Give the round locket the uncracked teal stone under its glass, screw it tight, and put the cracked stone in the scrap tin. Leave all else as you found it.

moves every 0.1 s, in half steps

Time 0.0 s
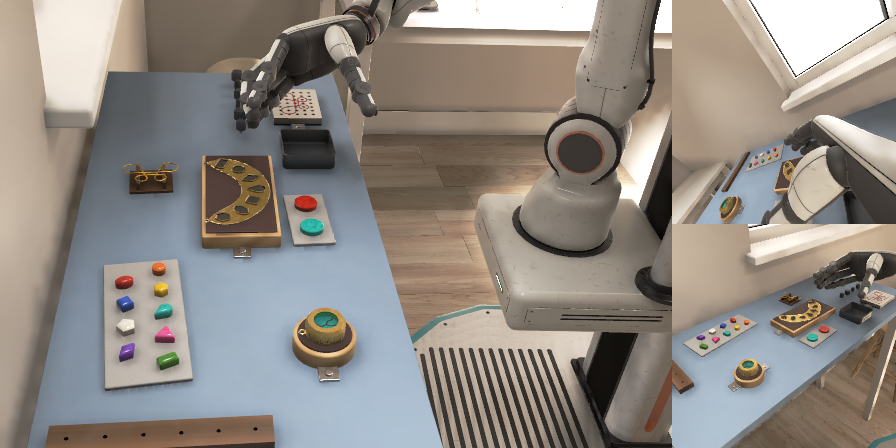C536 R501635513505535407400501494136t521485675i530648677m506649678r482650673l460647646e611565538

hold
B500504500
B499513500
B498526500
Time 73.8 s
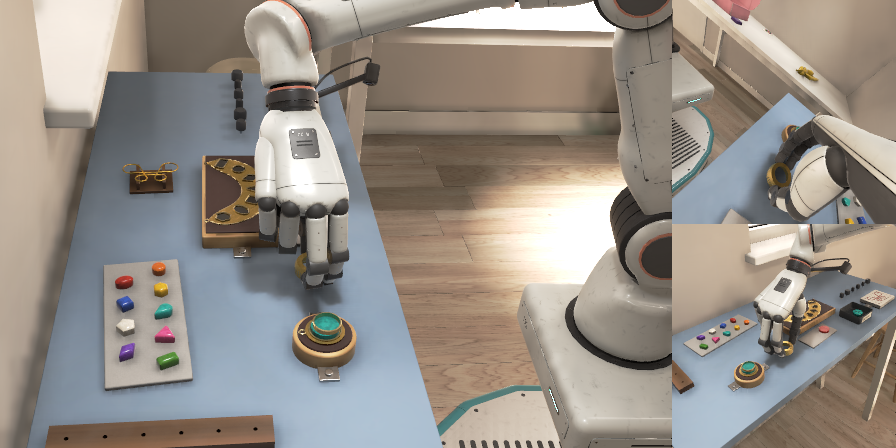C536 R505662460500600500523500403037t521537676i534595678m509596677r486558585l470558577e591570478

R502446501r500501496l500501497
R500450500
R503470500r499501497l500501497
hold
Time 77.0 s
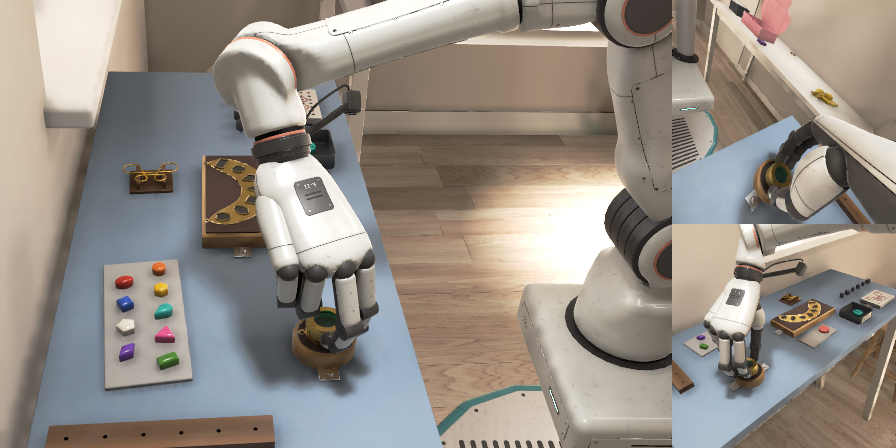C536 R509660429501600501543500410037t522537676i534595678m509596677r485560580l469559572e589571469

R504498501499598504500
R504498501499596504500
R502498501499586504500
R502498501499580504500
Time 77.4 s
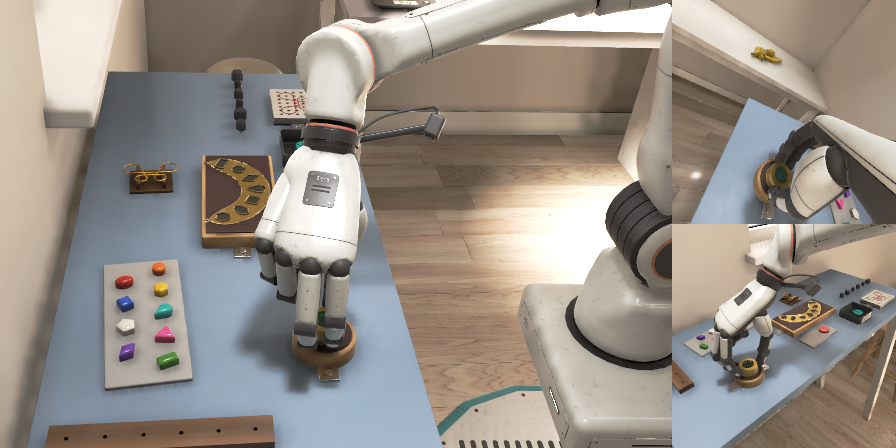C536 R509660429502600500474501403037t521537676i534595678m509595677r485560580l469559572e610565472

R503498500499570504500
R501498498502560504500
R500498500502556504500
R502498501502552504500
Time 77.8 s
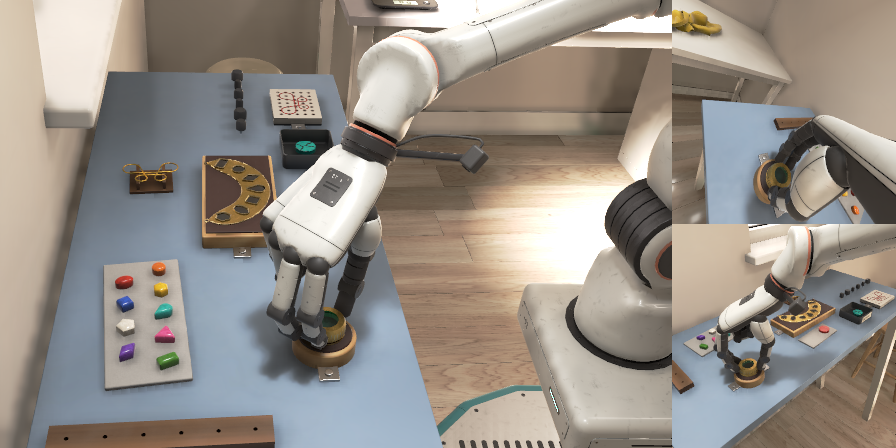C536 R509660429501600500431500427037t521537676i534595678m509595677r485560580l469559572e624565474

R500500500502546501500
R500500500502542501500
R500498500502540501500
R500498500502540501500
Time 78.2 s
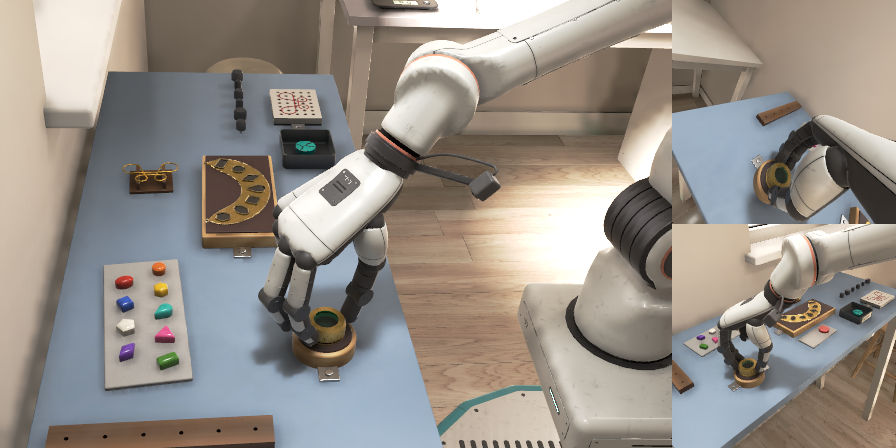C536 R509660429501600499411501454037t521537676i534595678m509595677r485560580l469559572e630565476

R500498500502540501500
R500498500502538501500
R500498500502538501500
R500498500502542501500
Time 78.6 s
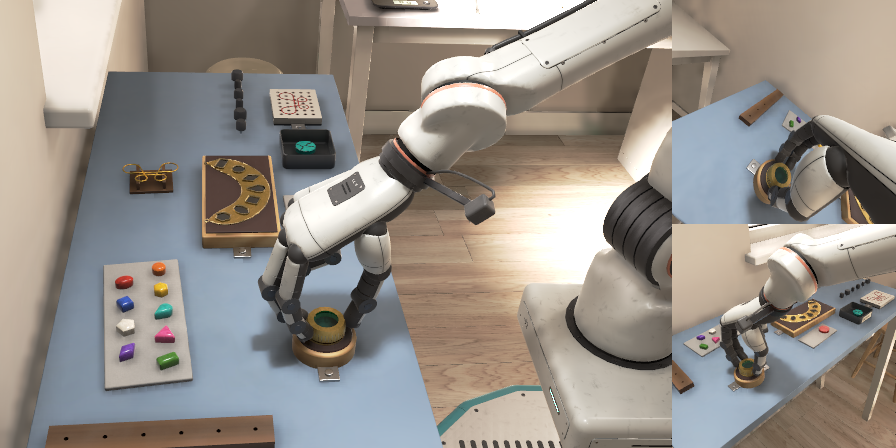C536 R509660429500600499402500482037t521537676i534595678m509595677r485560580l469559572e632565478

R500498500502546501500
R500498500503550500500
R497498500501554498500
R497498500502570501500
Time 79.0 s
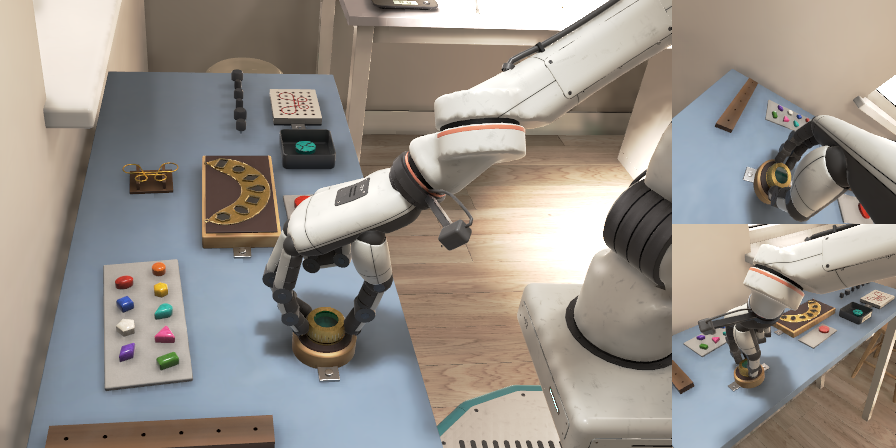C536 R509660429500600499402500519037t521536676i534595678m508595677r485560580l469559572e628565477

R497498500502584501500
R497498500503592500500
R496498502501600498500
R496498502501604498500
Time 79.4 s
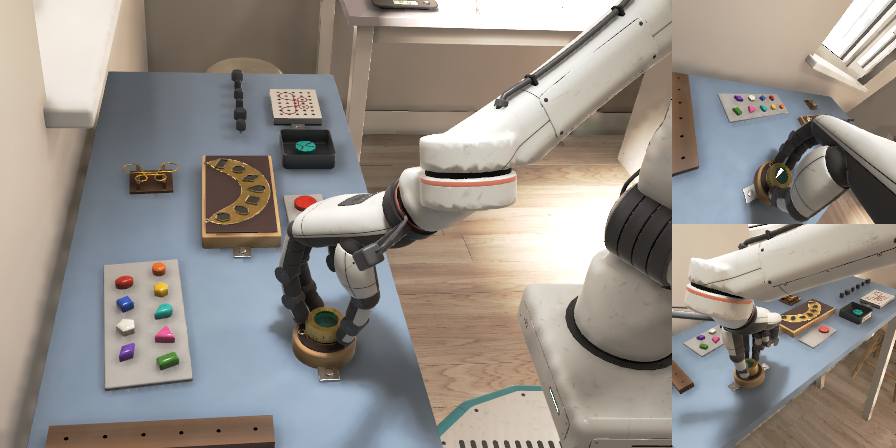C536 R509661429499600499436500576037t520536677i534594678m508595677r485560580l469559572e613565467

R496498502503608497500t505540486m500482494r500501499
R497498503503610497500
R497498503501610498500
R499498502500608497500
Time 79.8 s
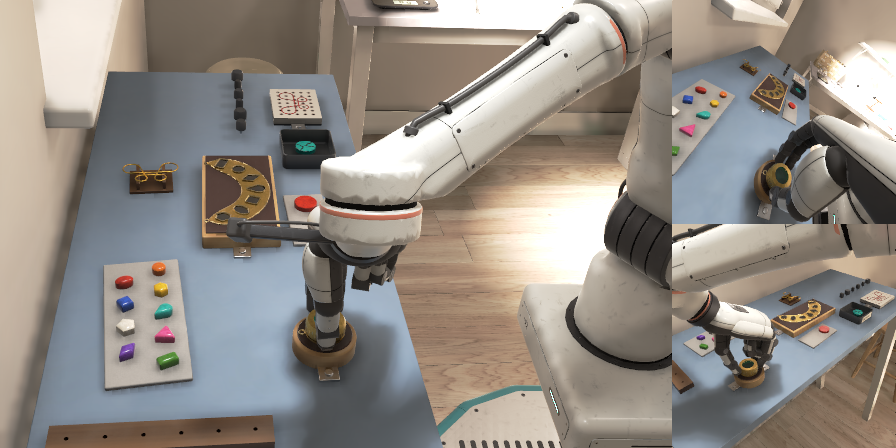C536 R509661429498600500512500599037t519537676i534594678m509596678r486561579l469559572e593572453

R500498503500610497500
R500498503498612499500
R500500503498610499500
R500500503496604499500
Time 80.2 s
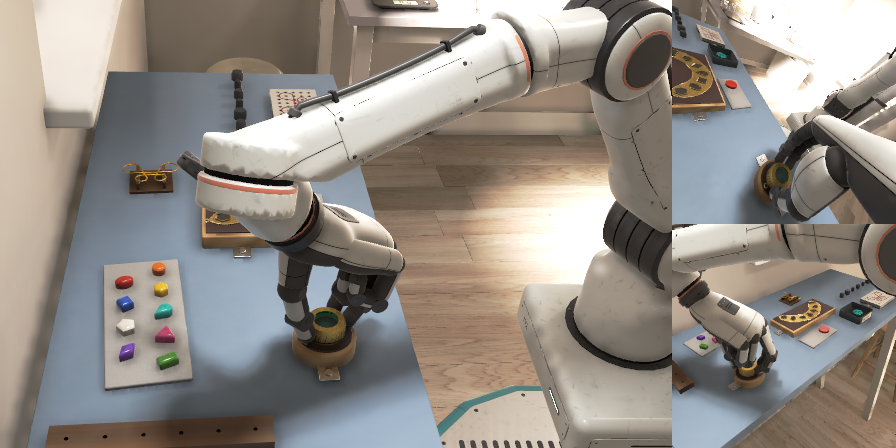C536 R509661429499600502581500558037t519537676i534595678m509596678r486561579l469559572e576580451

R500498503496598499500t508539486i496480493m499480492
R502498501497594500500
R502500501497590500500
R500498503496588502500
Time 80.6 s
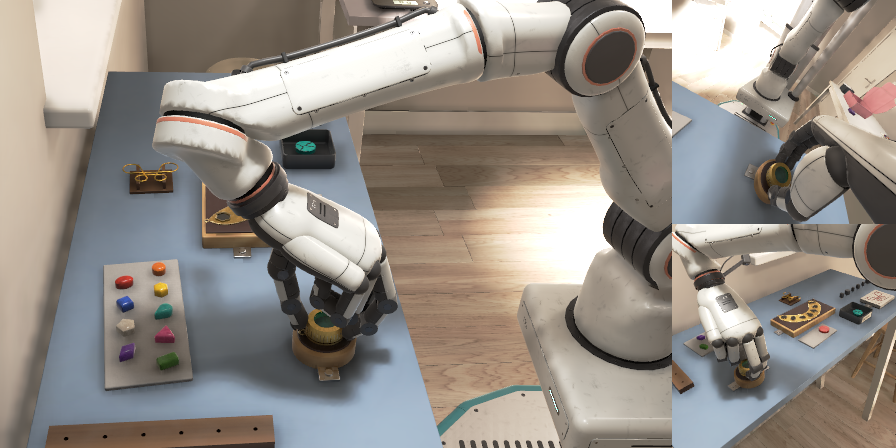C536 R509661429500600502600500491037t522537676i533596678m509596677r486561579l469559572e572581457

R500498503494564500500
R500498503494528500500
hold
hold
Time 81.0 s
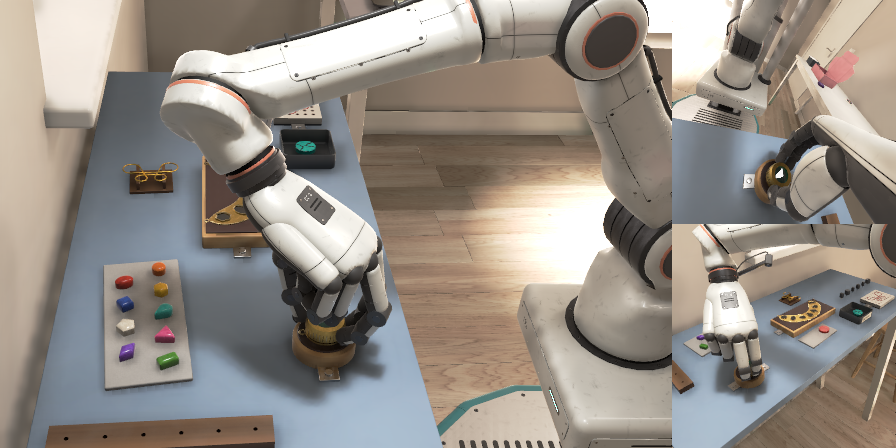C536 R509661429501600501593500463037t522537676i533596678m508596677r486561579l469559572e574579462

Rt503528492i498484496m500486495
Rt501508498i500495499m500496499
Rt500499500i500501500m500501500
R502500501500498500500t500499500i500501500m500501500
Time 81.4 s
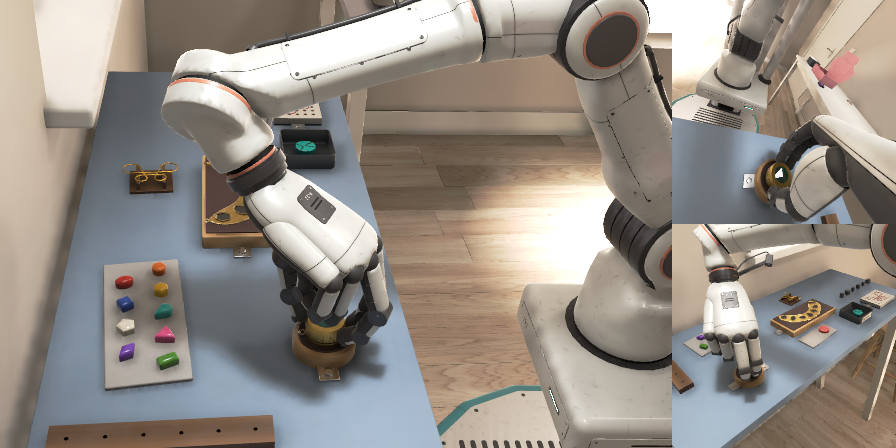C536 R509661429500600500593500463041t522535676i533598678m508598678r486561579l469559572e574579462

Rt500499500i499502500m500501500
R500498500499492502500t500498500i500502500m500502500
R502498501499462502500t500493500i500506500m500506500r500499502l500499502
R502498501500430500500t500489500i500512500m500512500r500499505l501498505
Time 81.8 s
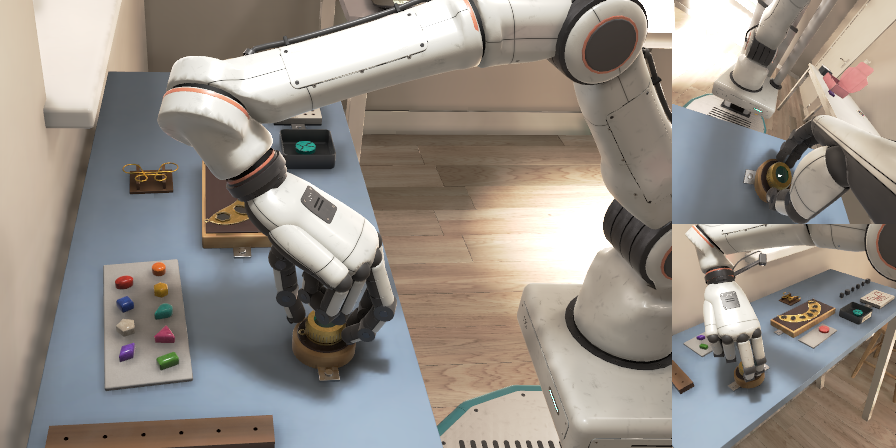C536 R509661429499600500598501482051t522531676i533603678m508602678r486560581l469558573e574580460

R501498498501414498500t499492500i500510500m501511500r500498505l500498504
R503500497501410498500i501503500m501504500r500498509l501498507
R503500497501408498500l500499505
R503498500501402498500m500498500r500501505l501500504
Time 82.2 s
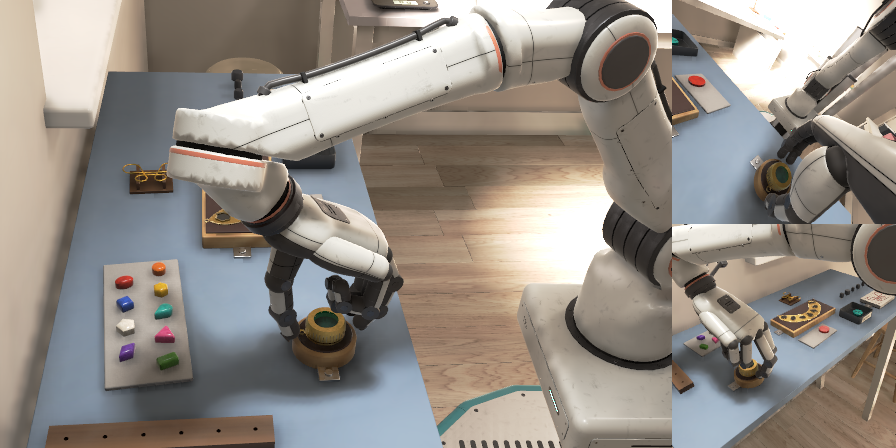C536 R509661429500600499587501549063t521524676i534609678m509609678r486558590l469556581e574581453

R503498500503398500500i500499500r500500503l501500502
R504498501503396500500r500500503l501500502
R503498500503396500500r500499502l500500502
R503496500502394501500l500500502
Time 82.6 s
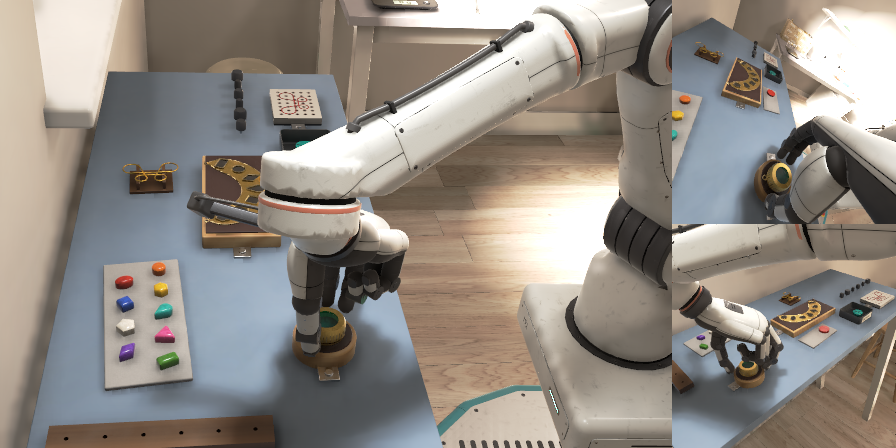C536 R509661429500600500526500597063t521524676i534608678m509609678r486558593l469556583e587575451

R504496501502396501500r500499501
R504496501500398500500l501499501
R503496500500398500500
R503498500499394502500
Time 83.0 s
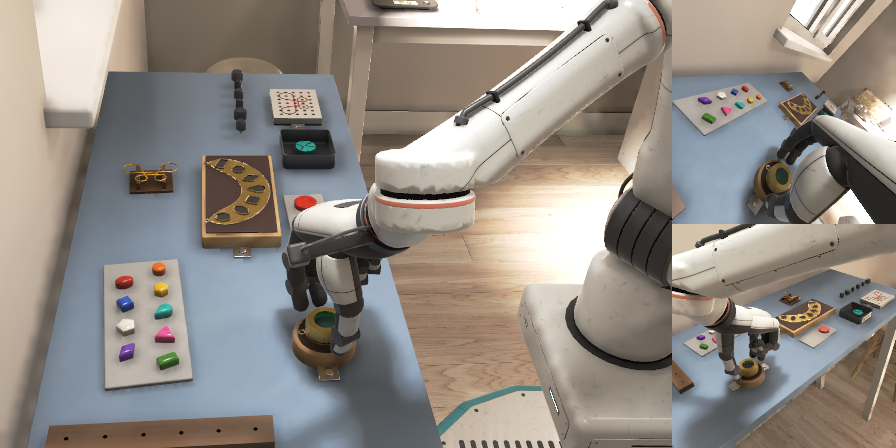C536 R509661429501600500450500587063t521524676i534608678m509609678r486557594l470555585e605567461

R504498501499396502500
R506498502499400502500
R504498501499406502500
R503496503497422503500
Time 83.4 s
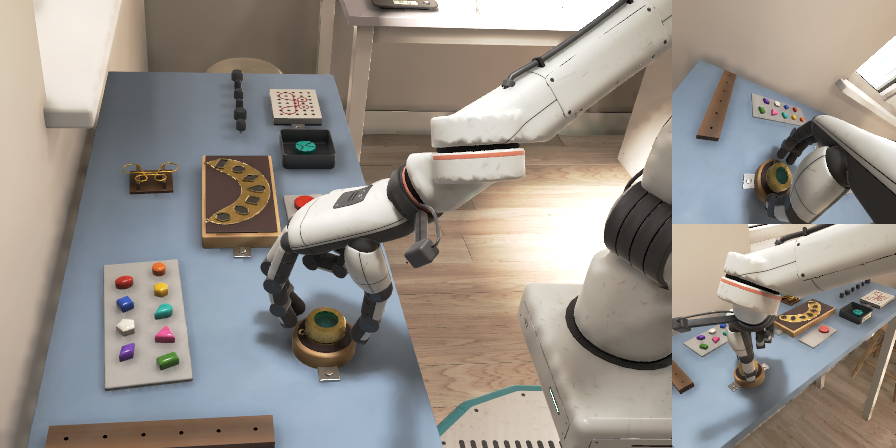C536 R509661429501600501405501531063t521524676i534608678m509609678r486557594l470555585e623565475

R503496503496434502500
R503498503497442500500
R502498501497450500500
R502498501496456502500
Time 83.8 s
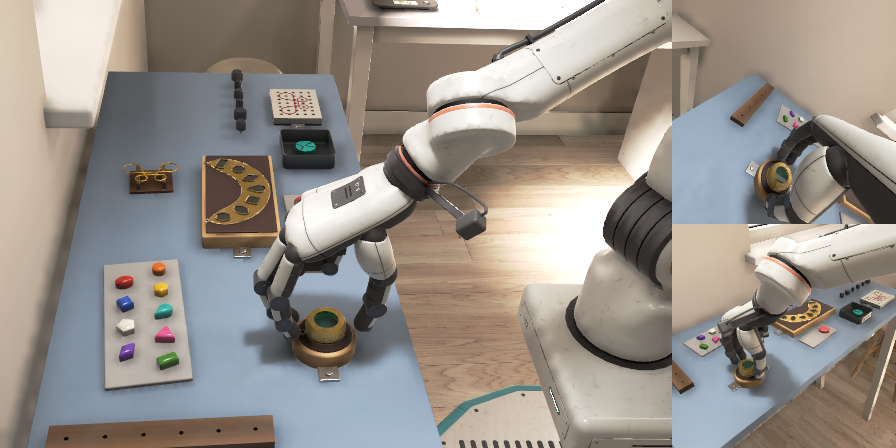C536 R510661429501600501401501489063t521524676i534608678m509609678r486557594l470555585e630565478

R500498503497464503500
hold
R500498500497496500500
R500498500
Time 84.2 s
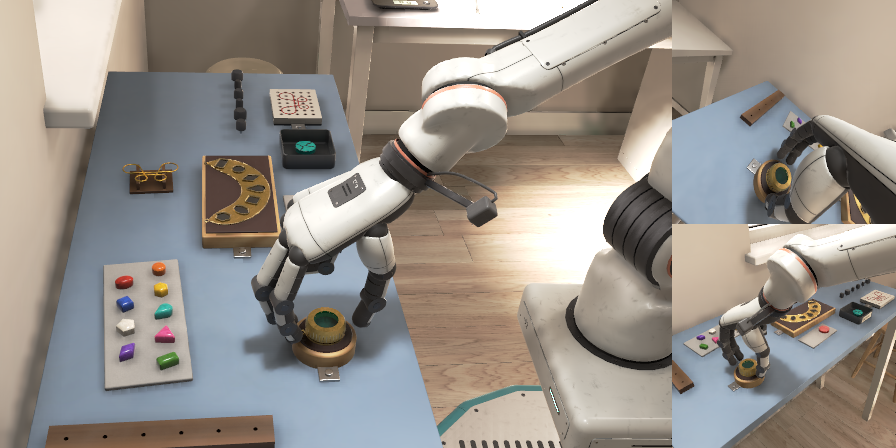C536 R509660429500600500403500476063t521524676i534608678m509609678r486557594l470555585e632565478

hold
hold
R502500501t500504500i500495500m500495500
R502500501500502500500t500510500i500490500m500490500
Rt500512500i500488500m500488500
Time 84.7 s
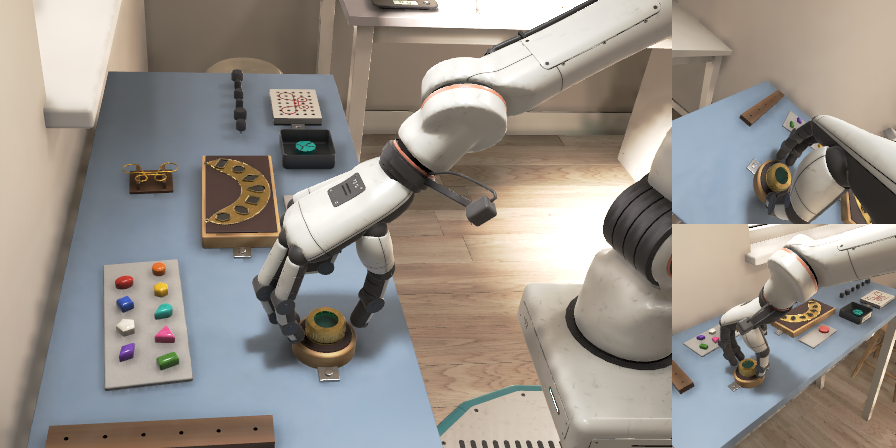C536 R509661429500600500403500477054t521528676i534603678m509604678r486557594l470555585e632565478

R502498501500502500500t500511500i500488500m500488500
Rt500505500i500489500m500489500
R499500502500502500500t501512497i499495498m499495497r500501498l500501498
Rt503527492i498489496m499489494r500500496l501500496
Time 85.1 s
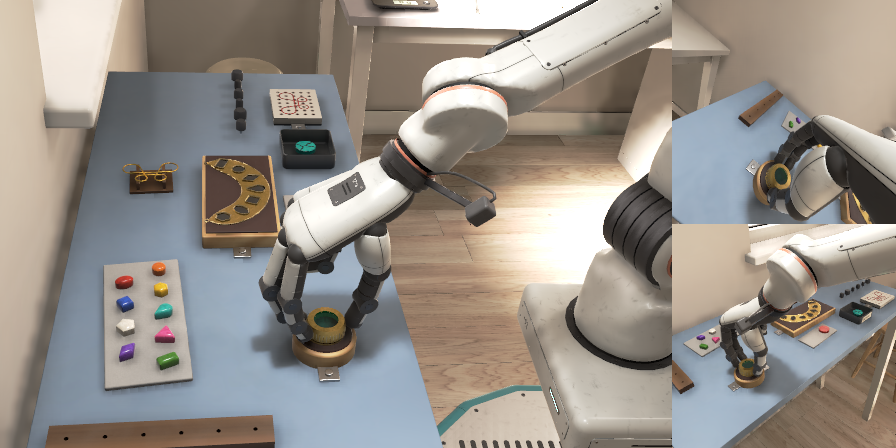C536 R509660429500600500402500478040t521533677i534594679m509595679r486557594l470555584e632565478

R503500503500504500500t504540486i497484494m499484492r500500496l501501496
R502498501500520500500r500500496l501501496
R500498500500536500500t503539487i497480494m499480493r500500496l501501496
R500498500500544500500i497479494r500500496
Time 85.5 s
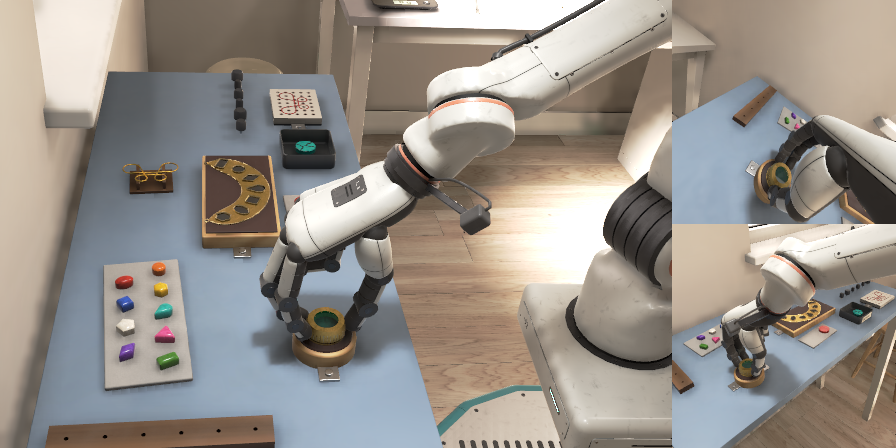C536 R509661429500600499400500493037t522537676i534595678m508596677r486557588l470557579e631565478

R500498500500554500500m500480493r500501496l500501497
R499498502503560500500r500501496l500501497
R499498502503566500500
R499498502503578500500i497480494r499501496l500501497
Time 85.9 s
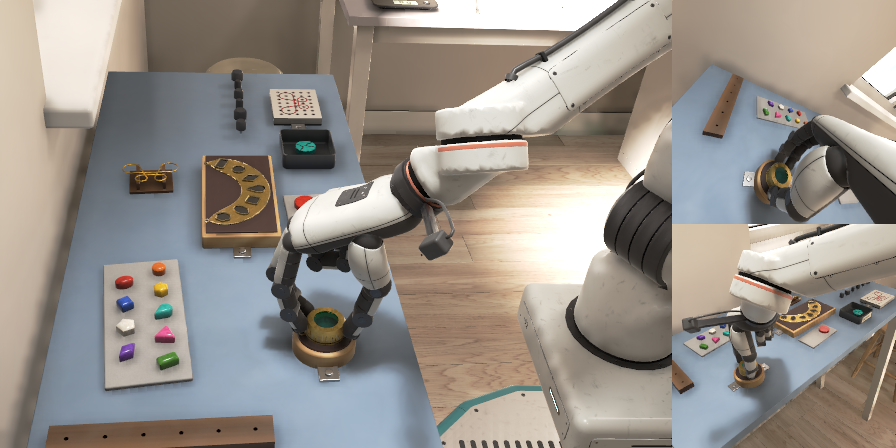C536 R509661429500600499407500536037t522536676i534594678m509595678r486558583l470558575e625565476

R499498502503592500500
R497498503501600498500
R497498503501602498500t503540486r500502499l500501499
R497498503501604498500
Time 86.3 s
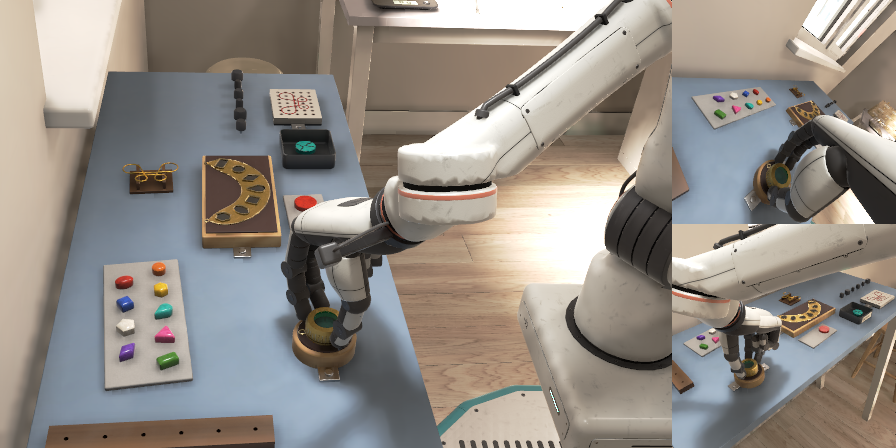C536 R509661429499600499455500589037t522536676i534594678m509595678r486559581l469559573e607566463

R497498503501604498500
R499498504501602498500r499502499
R500498503501604498500
R500498503500604497500
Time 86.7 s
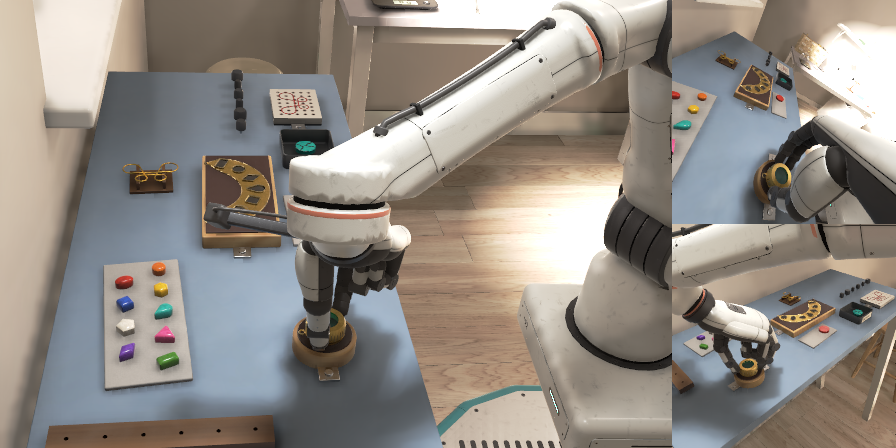C536 R509661429499600500531500595037t521536676i534594678m509595678r485561580l469560572e588574452

R502498504498604499500
R502498504498604499500
R502500504498602499500
R502500504498596499500
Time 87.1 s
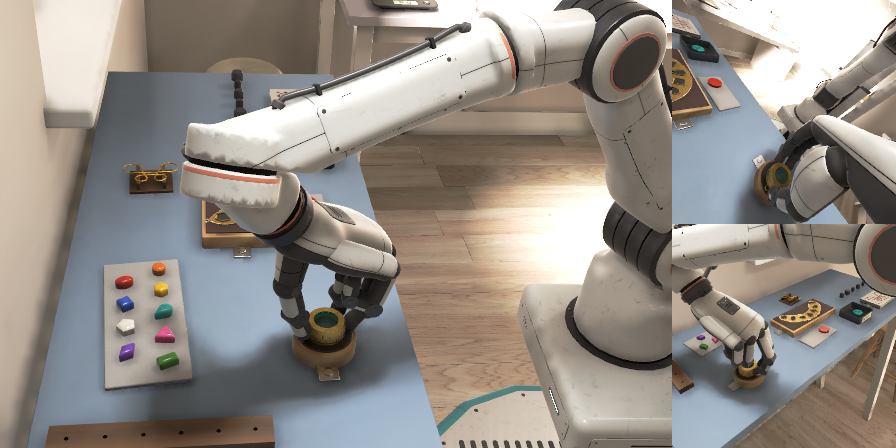C536 R509661429499600501589500546037t521536676i534594678m509595678r485561580l469560572e575581452

R502498504497592500500
R503500503497590500500
R503500503497588500500
R503498503497572500500
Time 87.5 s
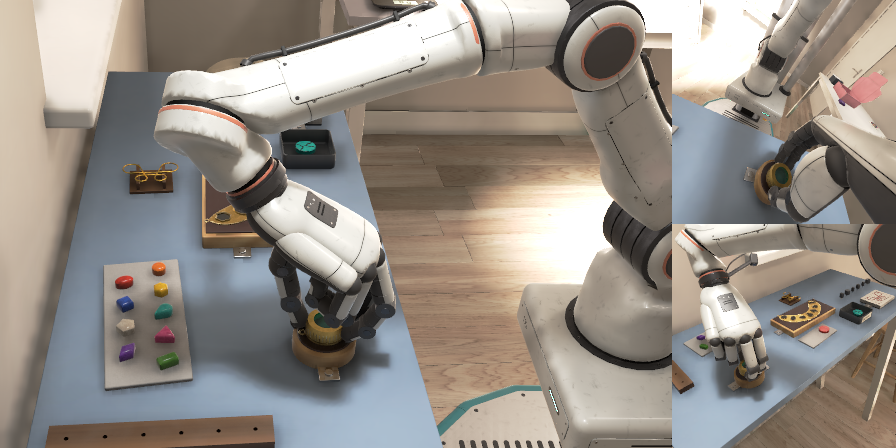C536 R509661429500600502598500480037t521536676i534594678m509595678r485561580l469560572e573580459

R503498503496540502500
hold
hold
Rt504534489i497484495m499483493
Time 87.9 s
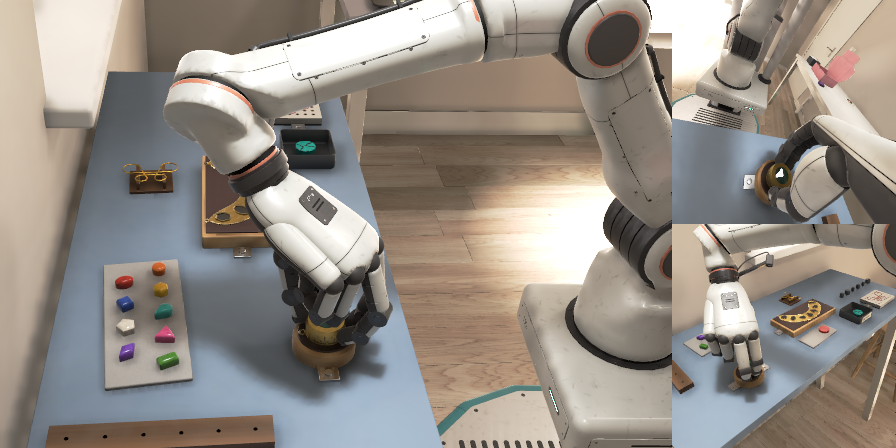C536 R509661429500600501593500463037t521536676i534594678m509595678r485561580l469560572e575579462

Rt501515497i499493499m500493498
R502500501500498500500t500499500i500501500m501500500
Rm500501500
R500500503500498500500t500499500i500502500m500502500
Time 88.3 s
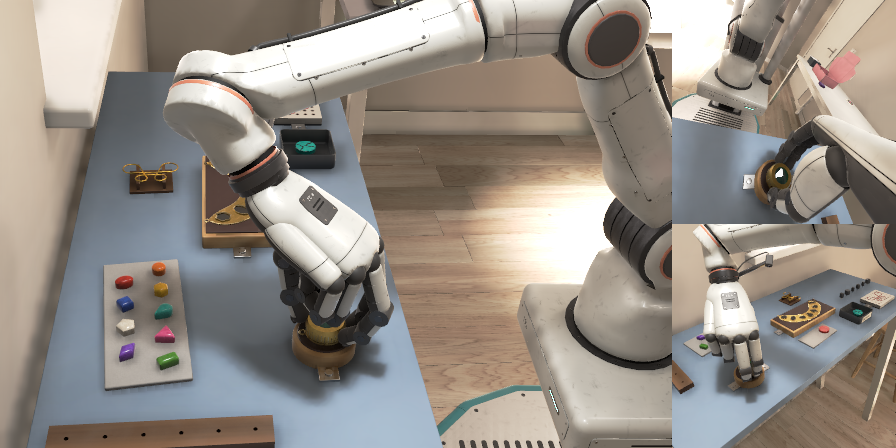C536 R509661429500600501593500463041t521534677i534596678m509597678r485561580l469560572e575579462

R500498503500492500500t500499500i500502500m500502500
R502498501500462500500t500496500i500504500m500504500r500500501l500500501
R502498501499430502500t500492500i500510500m500510500r500500504l500500504
R500500500500414500500t500492500i500510500m500511500r500499506l501497507
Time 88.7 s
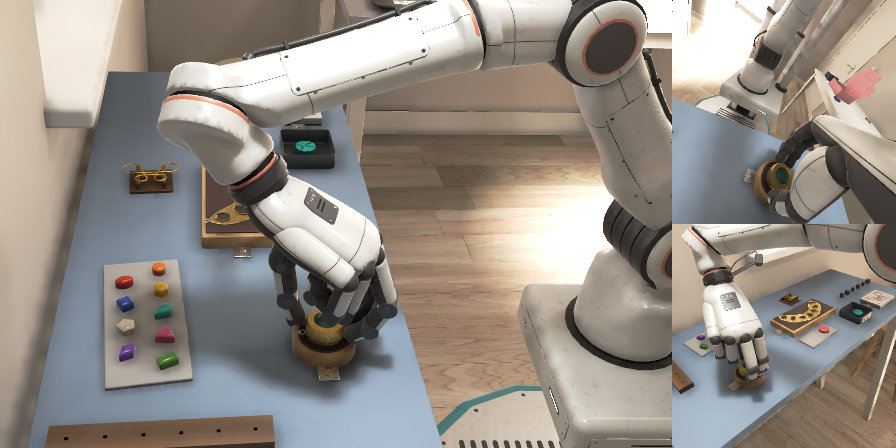C536 R509661429499600500600501490051t521530677i534601678m509603678r485561581l468560574e573580458

R500498500501410498500m500506500r500497509l502495506
R501498498501406498500i499502500r500497507l501497506
R501498498503400500500r500500503l501499505
R500498500503398500500r500500503l501500503
